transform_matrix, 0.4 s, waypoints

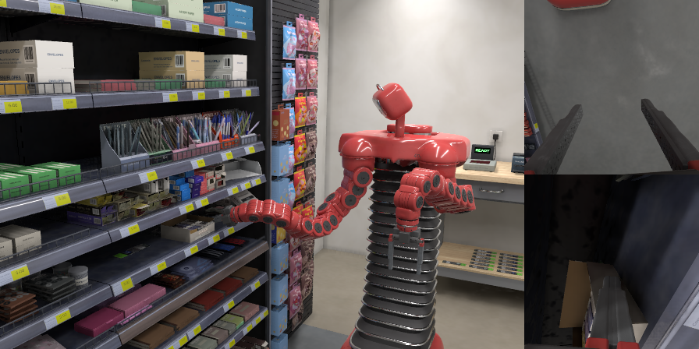R 581 -677 31, 12 -95 -29, -18 27 -95, 0. L 654 169 10, 0 0 -100, 0 100 0, 80. Camera 2225 481 633, -86 -47 -20, -48 88 0
right matrix: -0.976 -0.180 0.123 0.581 -0.169 0.268 -0.949 -0.677 0.138 -0.946 -0.292 0.031; gripper: 0.000
left matrix: -1.000 0.000 -0.002 0.654 0.000 1.000 0.000 0.169 0.002 0.000 -1.000 0.010; gripper: 0.080

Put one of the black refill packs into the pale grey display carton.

right matrix: -0.978 -0.165 0.127 0.637 -0.169 0.268 -0.949 -0.675 0.123 -0.949 -0.290 0.031
left matrix: -1.000 0.000 -0.002 0.655 0.000 1.000 -0.001 0.169 0.002 -0.001 -1.000 0.010
